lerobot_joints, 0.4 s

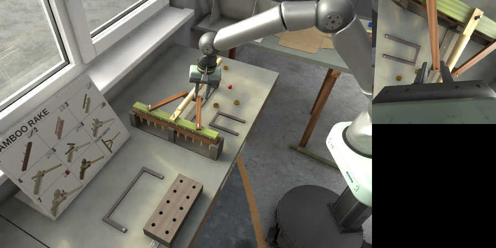R joints 22 38 0 82 2 54 -107, 614 -225 149, 10 -2 -99, 99 -11 10, 28. Torso joints 475. Camera 743 625 878, -6 -69 -72, -100 8 0
{"j1.pos": 21.6, "j2.pos": 38.3, "j3.pos": -0.5, "j4.pos": 82.1, "j5.pos": 2.0, "j6.pos": 54.1, "j7.pos": -106.5, "grip.pos": 26, "t1.pos": 474.6}

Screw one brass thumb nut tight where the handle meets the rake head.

{"j1.pos": 31.6, "j2.pos": 38.8, "j3.pos": 0.0, "j4.pos": 80.6, "j5.pos": 2.3, "j6.pos": 56.1, "j7.pos": -116.7, "grip.pos": 37, "t1.pos": 474.6}
